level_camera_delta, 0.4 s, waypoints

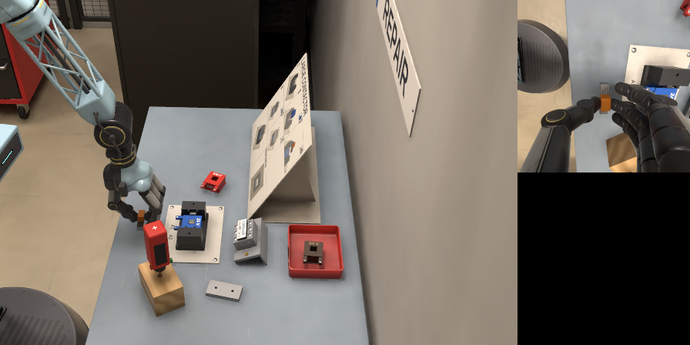R -284 1116 1120, 9 100 0, 100 -9 -1, 11, tips 0 -16 175, 30 27 178, 0 18 176, -30 27 178. Base. Camera 1186, 1 66 75, 100 -1 0

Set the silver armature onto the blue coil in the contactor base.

R539453499500501502489t500512495i500500500m500488496r500500500 B500500500
